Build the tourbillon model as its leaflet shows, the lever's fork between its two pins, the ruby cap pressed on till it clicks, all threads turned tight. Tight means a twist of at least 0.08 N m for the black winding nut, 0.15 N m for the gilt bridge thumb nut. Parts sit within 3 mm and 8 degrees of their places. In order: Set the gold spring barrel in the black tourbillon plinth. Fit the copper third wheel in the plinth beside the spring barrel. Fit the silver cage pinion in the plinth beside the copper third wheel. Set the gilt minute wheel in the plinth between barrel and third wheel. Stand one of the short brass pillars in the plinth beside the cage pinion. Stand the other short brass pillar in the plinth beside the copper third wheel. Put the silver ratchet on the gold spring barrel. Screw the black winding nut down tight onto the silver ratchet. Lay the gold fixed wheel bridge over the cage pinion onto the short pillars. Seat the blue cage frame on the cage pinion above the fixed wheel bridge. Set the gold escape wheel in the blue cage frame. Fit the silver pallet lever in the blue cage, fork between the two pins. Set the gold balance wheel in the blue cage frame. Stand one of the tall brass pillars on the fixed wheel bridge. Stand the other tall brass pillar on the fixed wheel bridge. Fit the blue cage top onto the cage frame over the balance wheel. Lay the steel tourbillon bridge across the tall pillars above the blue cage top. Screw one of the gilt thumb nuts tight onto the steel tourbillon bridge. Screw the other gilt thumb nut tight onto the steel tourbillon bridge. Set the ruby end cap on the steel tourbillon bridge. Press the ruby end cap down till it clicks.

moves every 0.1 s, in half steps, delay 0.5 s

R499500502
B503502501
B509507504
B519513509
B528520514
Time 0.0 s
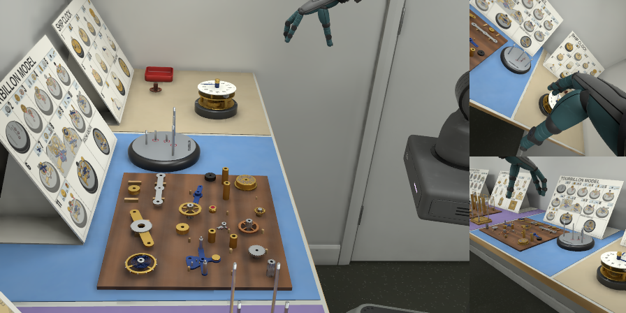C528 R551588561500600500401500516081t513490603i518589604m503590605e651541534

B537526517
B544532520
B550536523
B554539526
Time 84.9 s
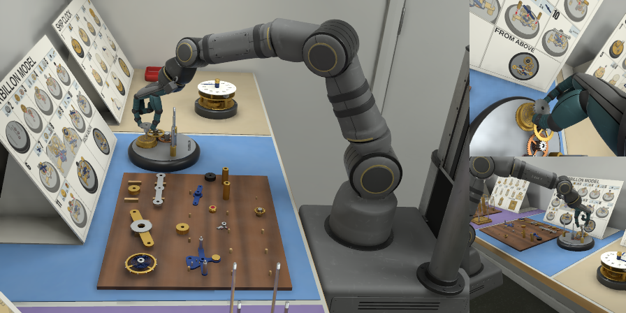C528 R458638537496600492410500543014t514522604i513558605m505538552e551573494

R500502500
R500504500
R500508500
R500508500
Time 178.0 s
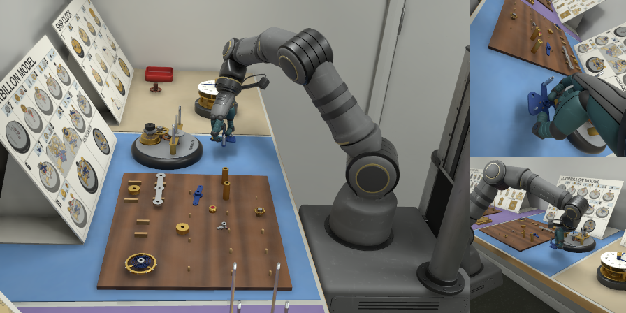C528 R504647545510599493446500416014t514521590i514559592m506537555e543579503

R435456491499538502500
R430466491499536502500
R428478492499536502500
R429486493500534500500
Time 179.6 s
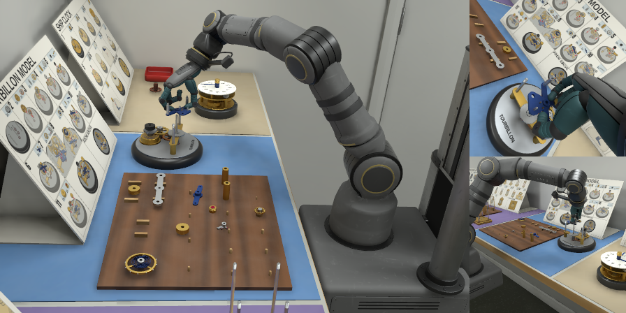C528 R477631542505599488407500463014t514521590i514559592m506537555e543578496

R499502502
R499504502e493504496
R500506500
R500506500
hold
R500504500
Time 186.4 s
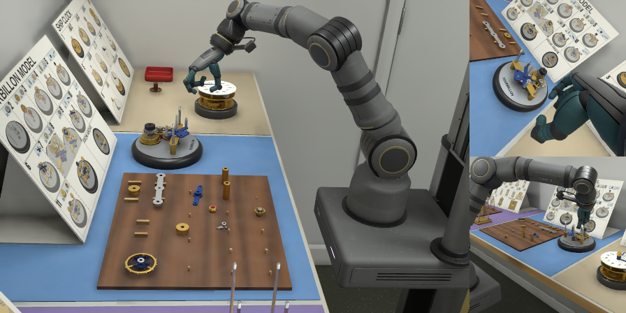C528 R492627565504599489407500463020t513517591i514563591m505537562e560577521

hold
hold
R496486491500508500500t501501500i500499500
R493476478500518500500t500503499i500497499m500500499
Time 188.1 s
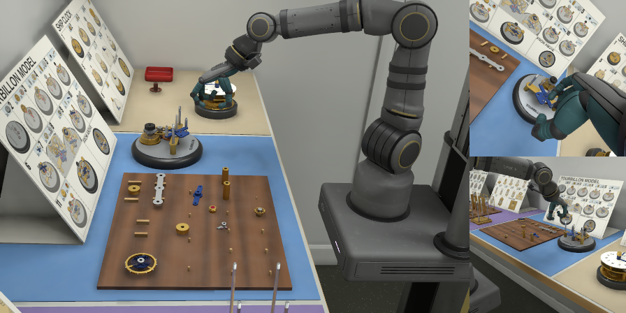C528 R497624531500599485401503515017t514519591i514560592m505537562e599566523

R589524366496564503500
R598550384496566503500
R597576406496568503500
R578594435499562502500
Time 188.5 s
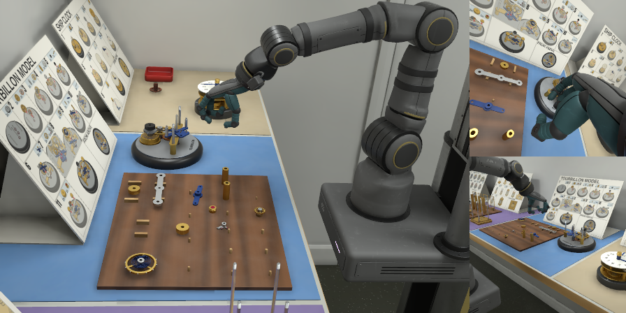C528 R501623506493599486412501547017t514519591i514560592m505537562e604566520

R554600460499554502500
R528586481498542499500
R513568491498528499500
R505542498498516499500
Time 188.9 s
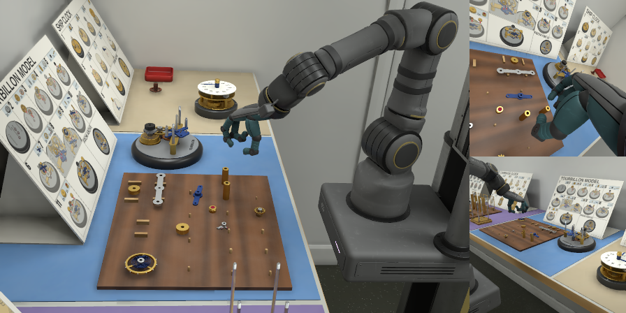C528 R515628482486598489435500576017t514519591i514560592m505537562e601566515

hold
hold
hold
hold
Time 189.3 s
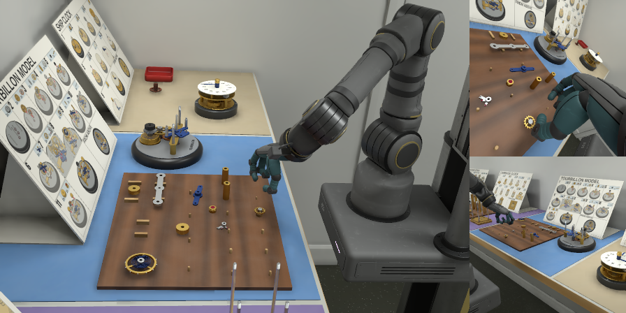C528 R523641475482598492457499590017t514519591i514560592m505537562e594566510

hold
hold
hold
R498498504
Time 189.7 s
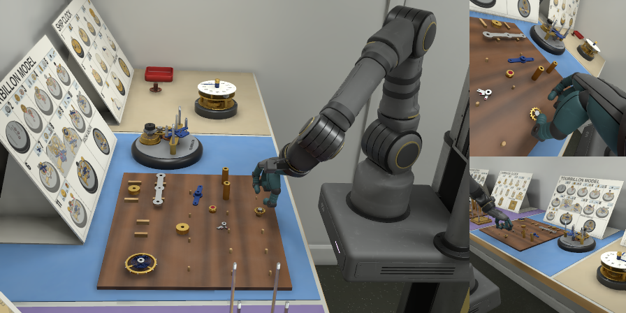C528 R524646475482598493464500593017t514519591i514560592m505537562e590566508

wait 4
R497512501
R496524503
R496538503
R498544504
R499538502
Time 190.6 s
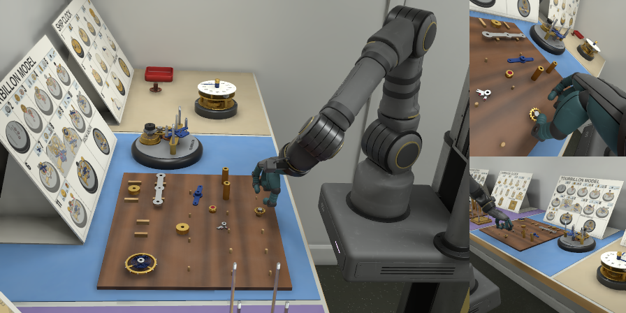C528 R524646475482598493464500593017t514519591i514560592m505537562e590566509

R499528502
hold
R499506502500502500500
hold
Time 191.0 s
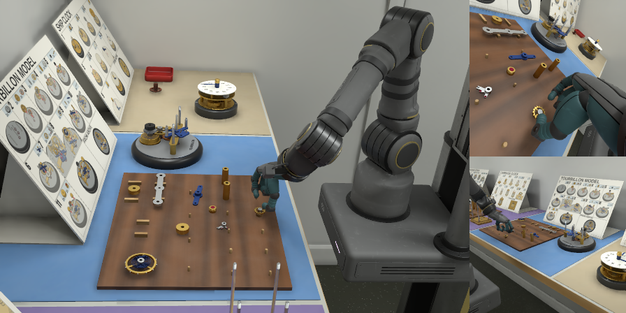C528 R524650475482598493464500593017t514519591i514560592m505537562e589567508

hold
R499500502500500500500
hold
Rt500503500i500497500
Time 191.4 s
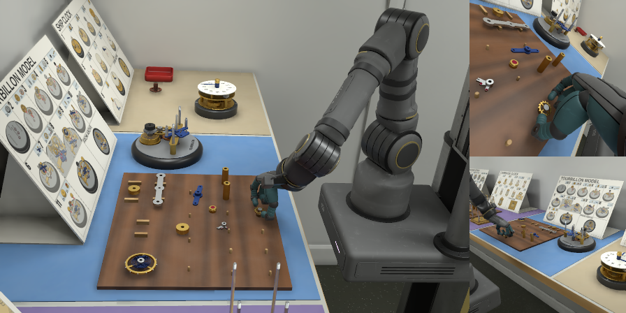C528 R524654475482598493464500593017t514519591i514560592m505537562e586567506

Rt501505500i501495500
Ri501494500
Ri501494500
Rt500497499i501495499
Ri500495499
Rt500500499i500499499
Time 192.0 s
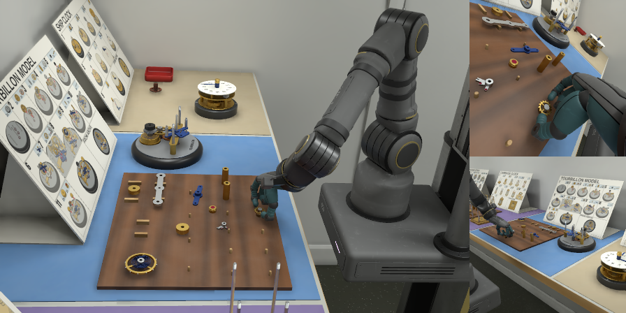C528 R524654475482598493464500593016t514520591i514559592m505537562e586567506

Rt500502499i500499499m500500498
Rt500503499i500499499m500500497
Rt500502500
Ri500498500m500500497
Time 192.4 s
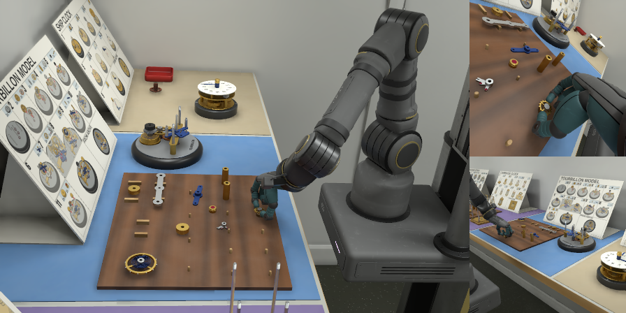C528 R524654475482598493464500593012t514520591i515552592m505537562e586567506

hold
Rm500500498
hold
hold
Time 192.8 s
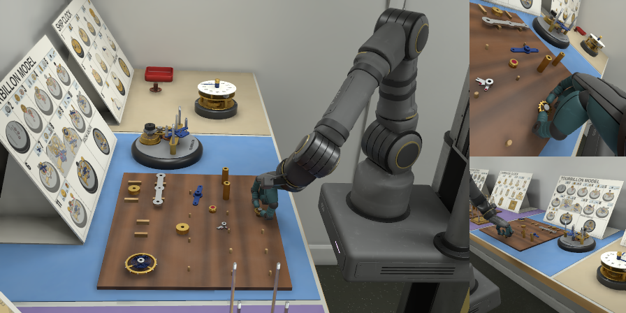C528 R524654475482598493464500593010t514522590i515552591m506537560e586567506

R500492500
R500484500
R497468501t500502499i500497499
R496454503
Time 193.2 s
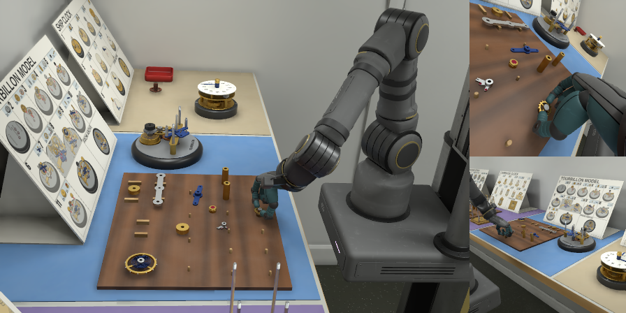C528 R524654475482598493464500593010t514522590i515552592m506537558e586567506

R488438514500504500500
R478428529500506500500
R459432558500508500500
R442446583500510500500
R424466605500510500500
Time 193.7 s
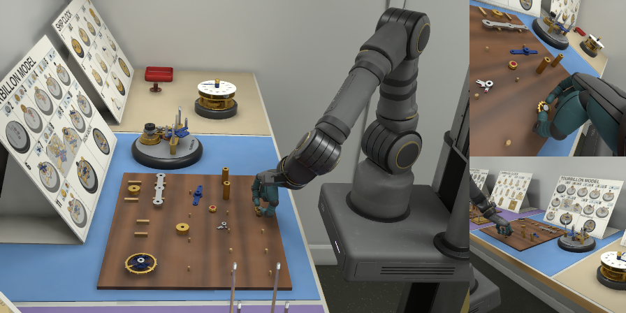C528 R524652475482598493464500593009t514522591i515551592m506537557e587567507

R415482618500510500500
R409492624500512500500
R408498628500512500500
R407500630502512501500
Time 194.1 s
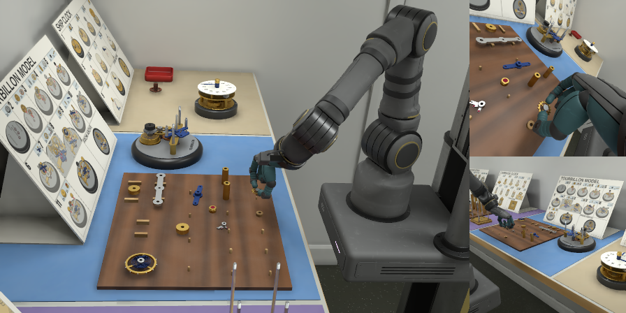C528 R520641480482598494467500594009t514523591i515552592m506537557e592566510

R408500628502512501500
R410500627501512503500
R413500622501512503500
R421500610501510503500
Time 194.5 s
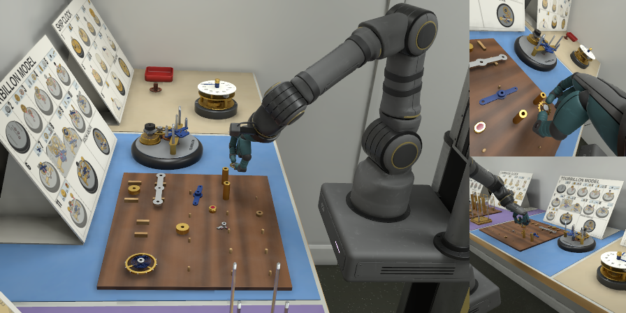C528 R507638498482598494473501596009t514523591i515552592m506537557e589566512

R430502597502508501500
R442506578500506500500
R454510564500506500500
R469514543
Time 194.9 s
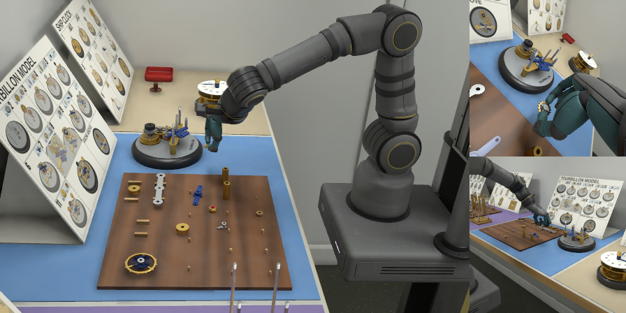C528 R494638515482598496478500598009t514523591i515552592m506537557e583567512

R482516527
hold
hold
hold
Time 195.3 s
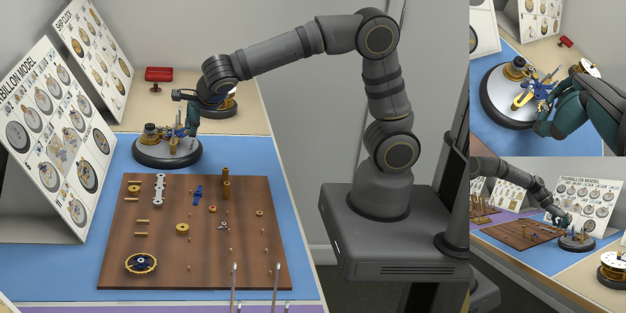C528 R482638532482598497484500599009t514523591i515552592m506537557e572571514

hold
hold
hold
R500500500
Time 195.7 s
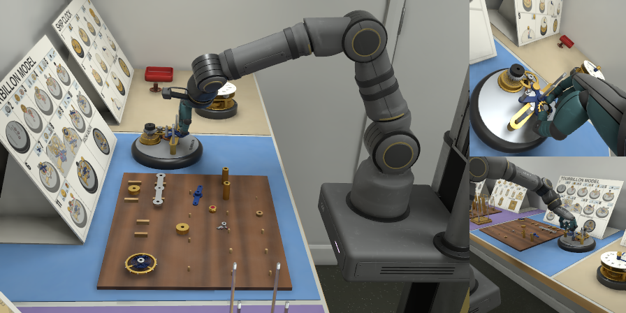C528 R479640536482598497485500599009t514523591i515552592m506537557e569572515

hold
R501500498
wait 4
R499500502
R499502502497500501500
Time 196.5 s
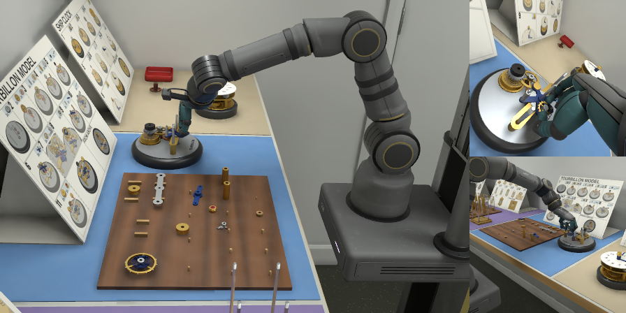C528 R479641536482598497485500599009t514523591i515552592m506537557e569572515

R498504504496500500500
R499506502
R499506502
R499506502
R499506502
R499508502
hold
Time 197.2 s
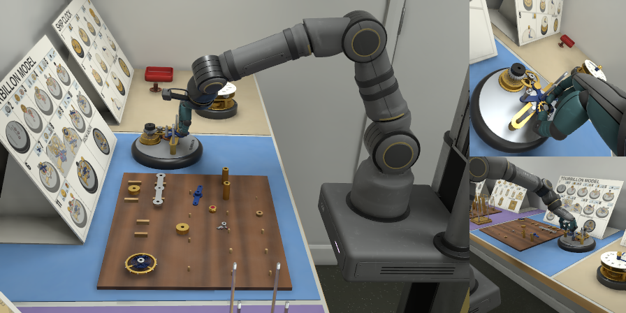C528 R479641536481598496485501599009t514523591i515552592m506537557e569572515

hold
hold
hold
hold
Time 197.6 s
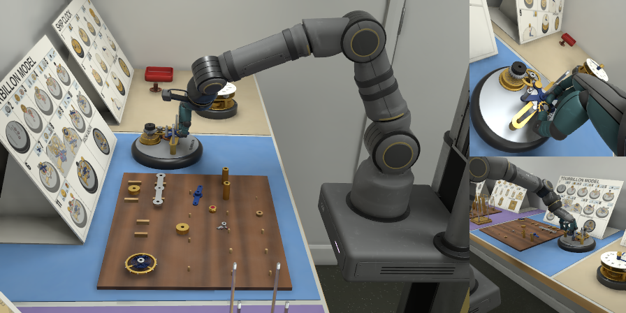C528 R479642536482598495485502599009t514523591i515552592m506537557e569572515

hold
hold
hold
Rt499501500i500498500
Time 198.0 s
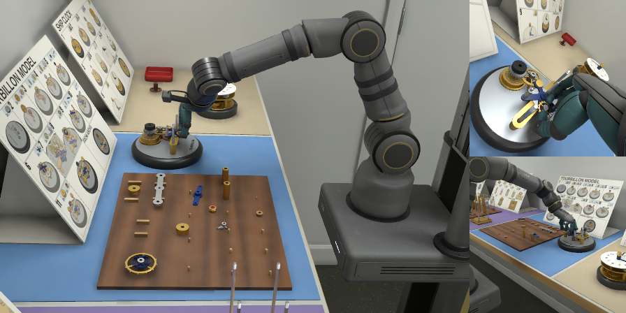C528 R479643536481598496485502599009t514523591i515552592m506537557e569572515

Rt499500500i500499500
Rt500499500i500501500
R500500500t500498500i500502500
R500496500t500497500i499503500
R500488500t500496500i499504501
R499474502t500499499i499504500
R499458502t500501500i499505500m500500502
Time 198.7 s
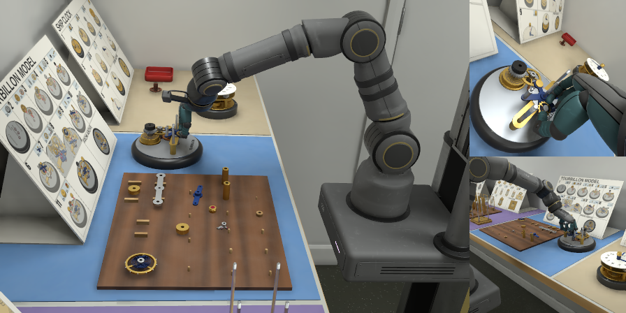C528 R479643536481598496485502599009t514522591i515551591m506537557e569572515

R499440502i500503500m500500503
R500430500t500501500m500500504
R500430500
R500440500
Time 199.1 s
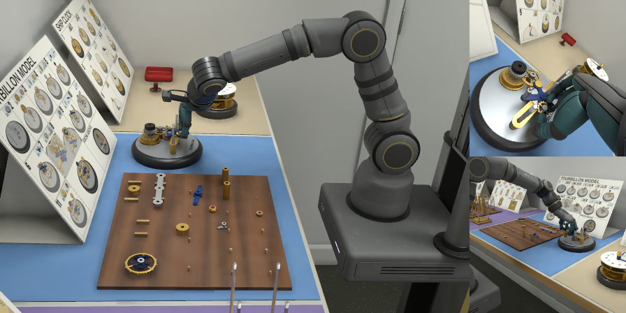C528 R479642536482598495485502599014t514519591i514555592m506537557e569572515

R499460502m500500501
hold
hold
hold
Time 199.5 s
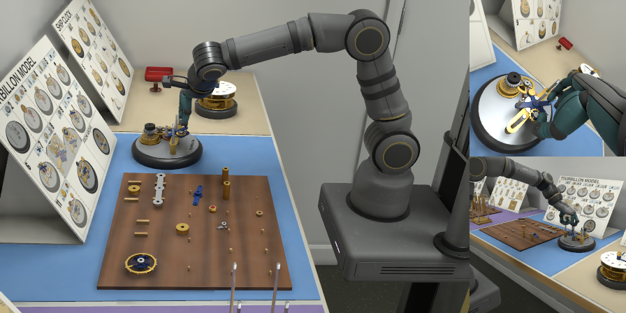C528 R479633536481598495485502599015t514520591i514558592m506537561e571571515

R500500500
hold
hold
Rt501498503i499503504
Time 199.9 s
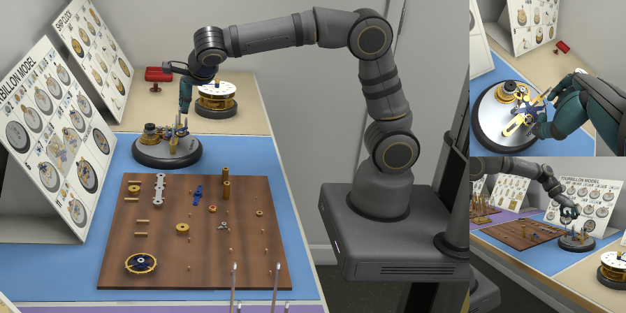C528 R479627536481598495485502599015t514520591i514558592m506537562e572571515

Rt501490510i498513511
Rt501478513i498524512
Rt501473509i500523507
Rt499479503i501517501
Rt498489499
Rt498496499
hold
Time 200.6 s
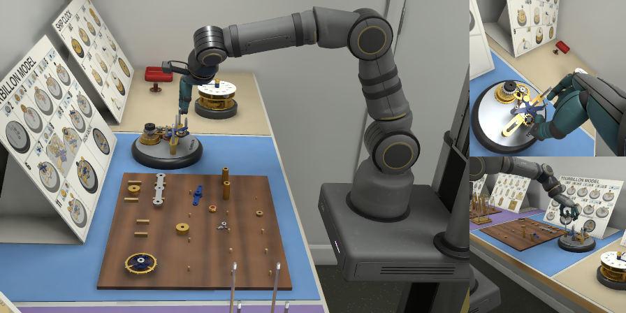C528 R479627536482598495485502599031t515511600i512572603m506537562e572571515

hold
R503488490500494500500t500505501i500495501
R508478475501486498500t500513502i500488502
R519476445501472498500t500517501i500484501
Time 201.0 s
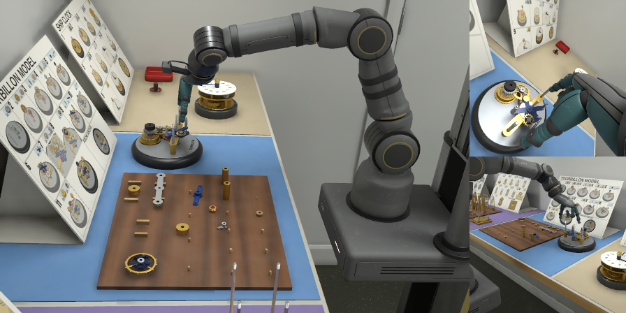C528 R479627536482598495485502599060t513490603i513589604m506537562e572571515

R530482414502458496500t500514500i500486500
R542490382502444496500t500511500i500489500
R550494362503434495500t500507500i500489500
R554498350503428495500t500508500i500495500
R556500347503426495500t500505500i500495500
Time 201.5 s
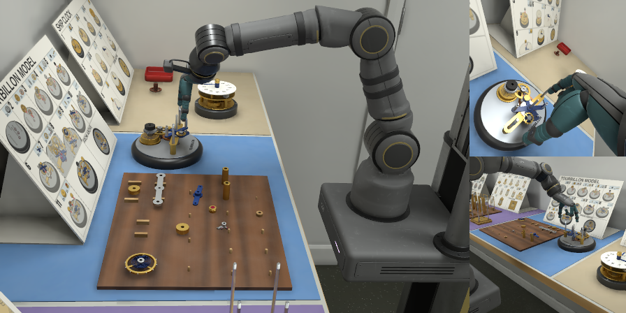C528 R480625534482598495481502598049t513498604i513581605m506537562e573570515

R555500344503426495500
R555500344504426497500t500499500i500499500
R555508344504424497500t500503500i500496500m500500499
R555522348504424497500t500501500i500499500m499500500
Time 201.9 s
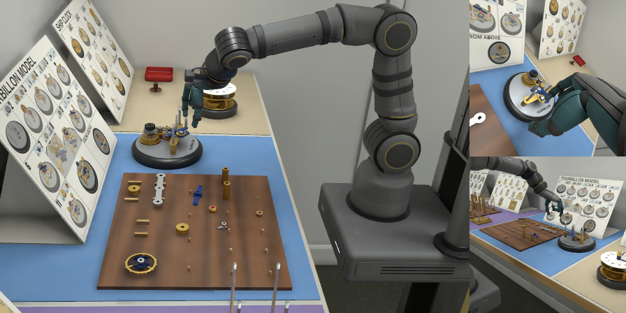C528 R487623513487599491449501586026t513512605i513564605m506537562e585567513

R552548358504426497500t500503500i500497500
R547572373504428497500t500501500i500501500m500500501
R535590406504434497500
R523594438503444499500
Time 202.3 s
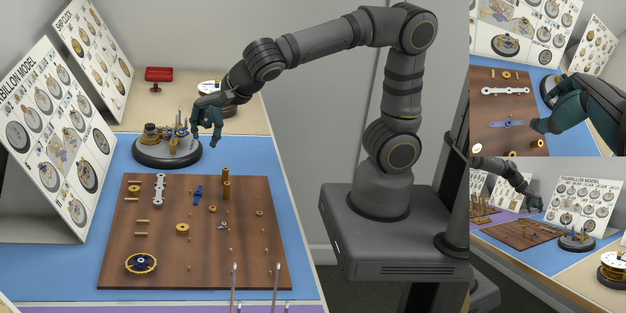C528 R496623488492599489420500560022t513515605i513562605m506537562e593566513

R510582467503458499500
R506564485500472500500
R500538496500484500500
R500520500
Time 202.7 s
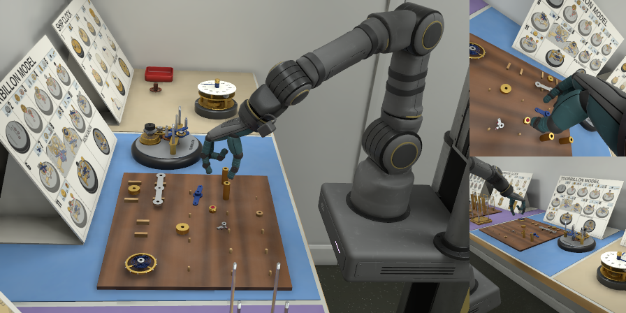C528 R504633468498600490403500524020t513517605i513561605m505536562e594566512

hold
hold
hold
hold
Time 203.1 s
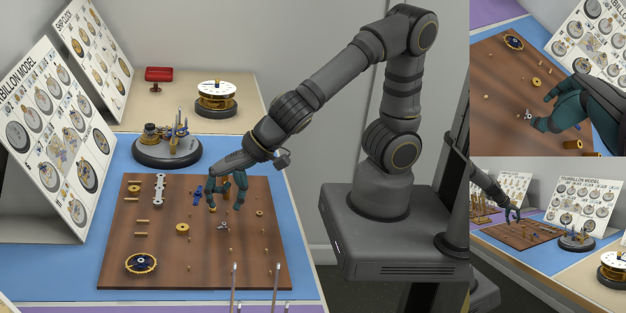C528 R506644463499600491400500505020t513517605i513562605m505537563e591566511

R499510502t499505500i499495500
R499524502500502500500
R499536502500504500500t500505500i500495500
R499542502t500505500i500494500
R499536502t500504500i500494500
R499526502t500504500i500494500
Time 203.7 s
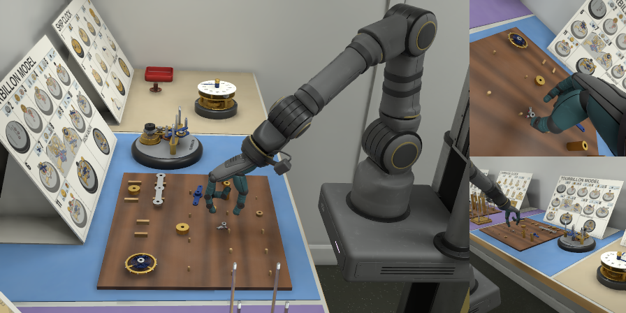C528 R506645463500600491400500504020t513517605i513562605m505537563e591566511

R499514502t500504500i501494500
Rt500505500i501494500
Rt500505500i501494500
Rt500505500i501494500
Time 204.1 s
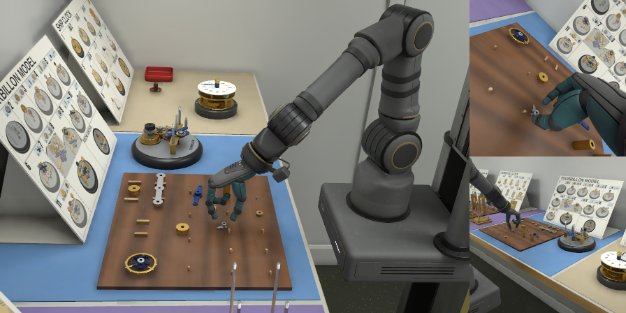C528 R506649463499600491400500505011t513522605i513556605m505537563e589566510

Rt500502499i500496498
Rt500504498i501494497m500500498
Ri501495498m500500497
hold
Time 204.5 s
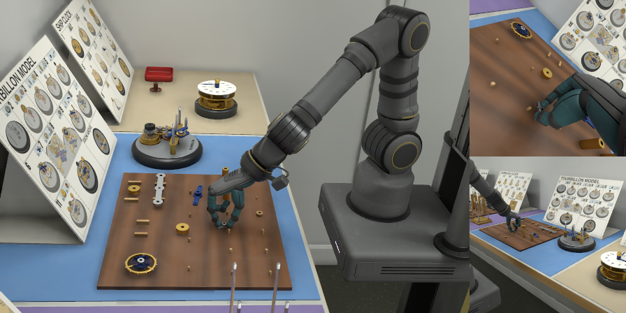C528 R506652463499600491400500506003t513527605i513549606m505537563e587567509

Rm500500497
hold
R499498502
R499488502
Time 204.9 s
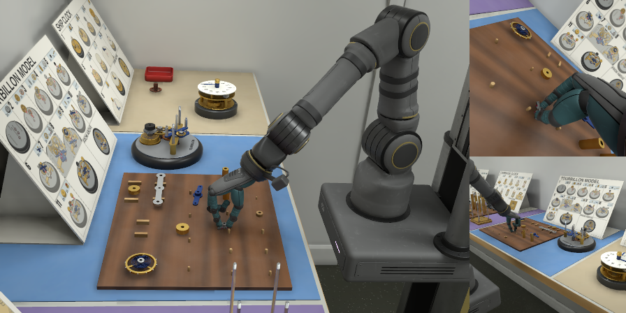C528 R506652464499600491400500506001t513528605i513547606m505537562e587567509

R499472502
R497444505500506500500
R495422513500512500500
R484406544500522500500
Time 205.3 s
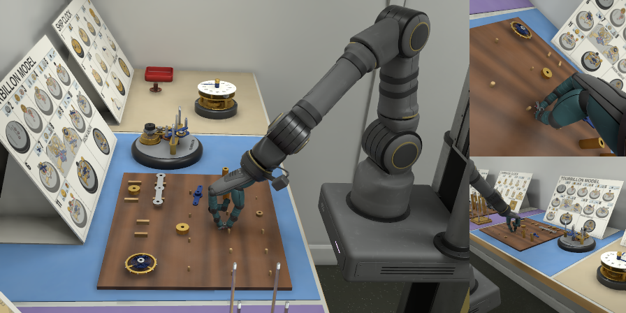C528 R506653464499600491400500506001t512528604i514546606m505537558e587567510

R475404579498532499500
R463422616498538499500
R458446640501540498500
R453472653501540498500t502504499m500500499
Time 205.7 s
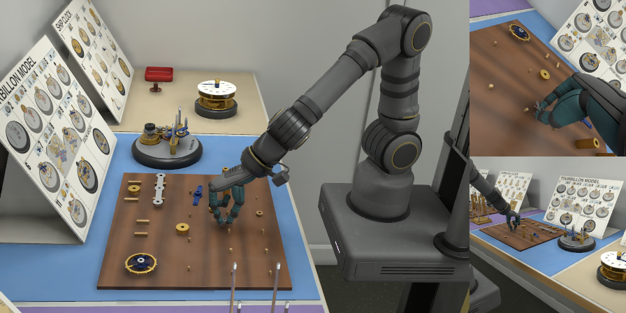C528 R506649464499600491400500506001t512528604i514547606m505537558e589566510

R451488661501540498500
R449496665500542500500
R449498665502542501500
R449500665502542501500
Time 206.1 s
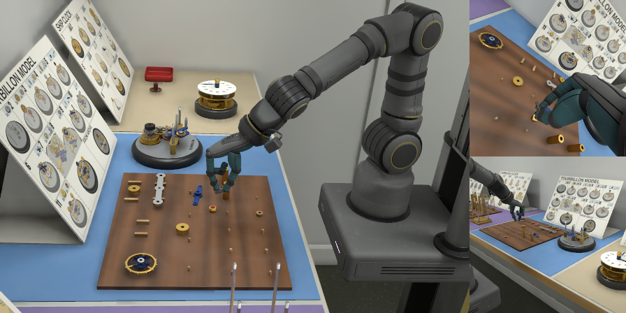C528 R502634476498600491403500523000t512529604i514547606m505537558e595566513

R450500663502542501500
R452502660502540501500
R456504648502538501500
R464514623502532501500
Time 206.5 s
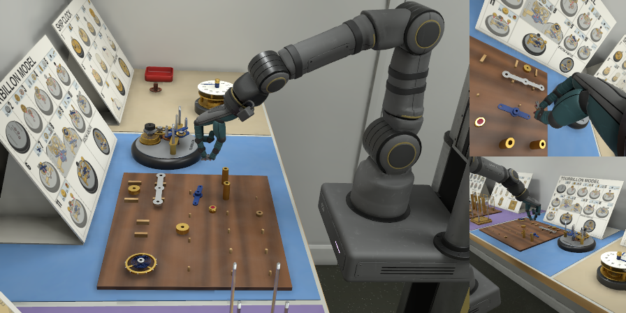C528 R494632500497600491410501544001t514528604i514547606m505537557e593566514

R473524592500524500500
R484530557
R492528529500508500500
R496518512
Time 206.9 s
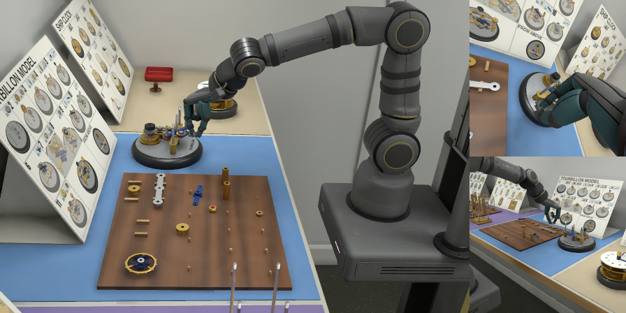C528 R486632525495600493422501562001t514528604i514547606m505537557e586567516

hold
hold
hold
hold
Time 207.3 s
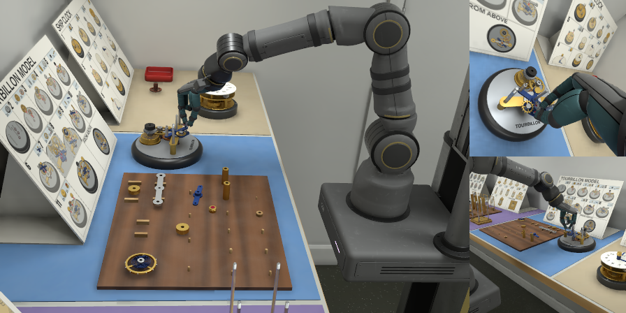C528 R482635539494600493430501571001t514528604i514547606m505537557e580568517

R500502500502506501500
R501504498505516503500
R499506497505520503500
R499508497
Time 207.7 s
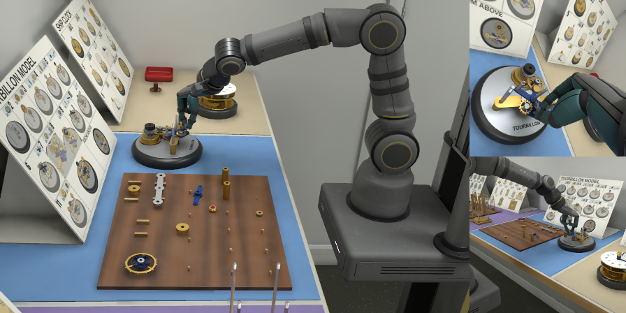C528 R482637540494600494431500573001t514528604i514547606m505537557e579568517

R500508500
R500510500
R499510502
R499510502
hold
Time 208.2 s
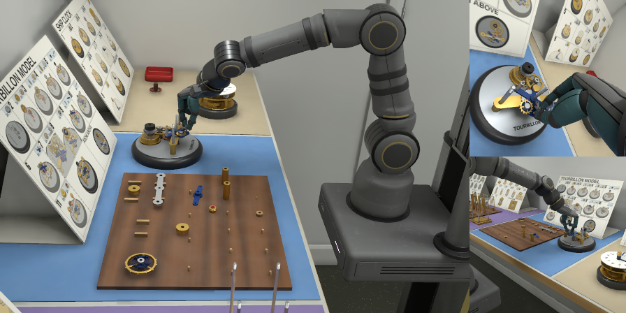C528 R482638540493600496437498577001t514528604i514547606m505537557e578568516

R500504500
hold
hold
hold
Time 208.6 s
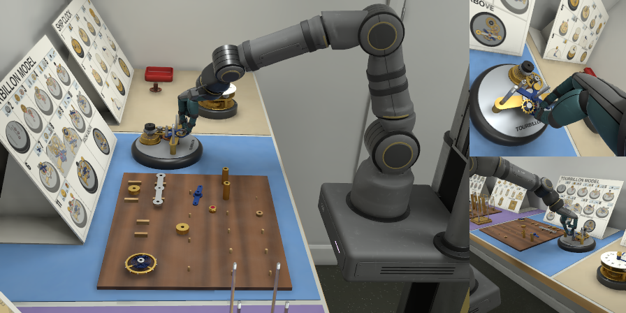C528 R482639540492600497438498579001t514528604i514547606m505537557e578569516

Rt500503499i500497499
R499498502t500501500i500499500
Rt500499500i500501500
R499496502t500499500i500501500
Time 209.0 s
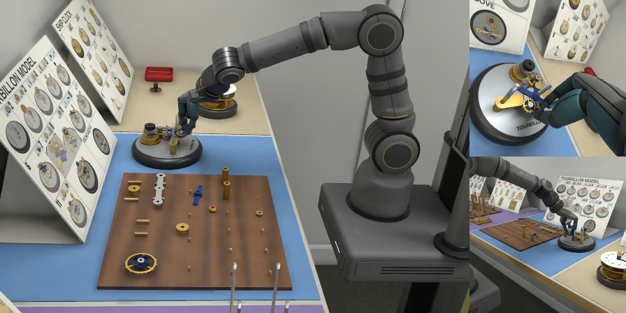C528 R482640540492600497438498579001t514528604i514547606m505537557e578569516

R499488502t500498500i500502500
R500476500t500497500i500503500
R500452500t500497500i500503500
R500432496t500499500i499505500m500500502
